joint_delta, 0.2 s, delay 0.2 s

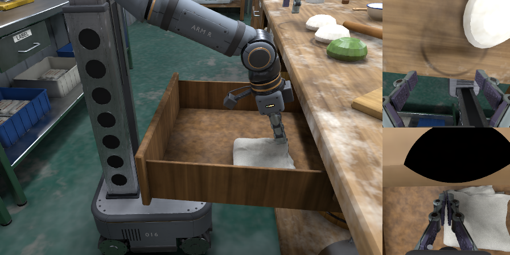R joints -18 21 83 29 -46 5, 373 -335 681, 34 7 -94, -17 -98 -13, 2. L joints 22 0 78 0 -99 0, 532 216 855, 0 0 -100, 0 -100 0, 106. Torso joints 805. Camera 164 -908 1079, 0 84 -54, 100 -1 -3

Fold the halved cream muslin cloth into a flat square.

R516391524163430619498
